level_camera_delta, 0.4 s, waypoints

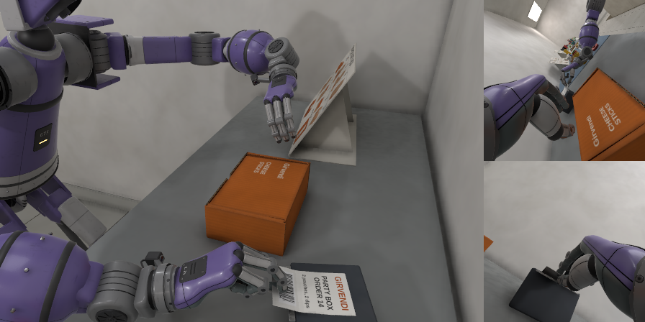R 50 398 369, 88 47 2, 47 -88 -3, 0, tips 15 42 124, 24 53 125, 7 53 126, -10 41 59. L 94 325 729, 22 87 -44, 34 35 87, 32, tips 15 -24 124, 21 -71 125, 4 -71 125, -12 -71 122. Base. Camera 1336, 0 47 88, 100 0 0

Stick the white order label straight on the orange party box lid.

R501442502500501500500t501511496i498495498m499492497r500501497 L499499500500500500501t500500500i500501500m500500500r500500500 B500500500
